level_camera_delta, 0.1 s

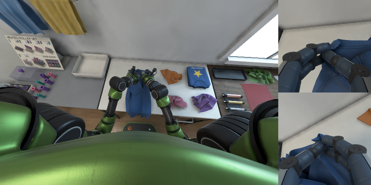R 64 583 426, 4 53 85, 90 35 -26, 0, tips 0 -6 145, 12 5 147, -12 5 145. L -39 585 432, 4 53 85, 97 18 -16, 0, tips 0 4 143, 12 -3 146, -12 -4 146. Base. Head 3 66. Camera 1600, 0 91 41, 100 0 0

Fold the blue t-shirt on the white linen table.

R501500488500500500500t500524485i500478488m500483491 L501499488500500500501t500480487i500520490m500518490 B508502500
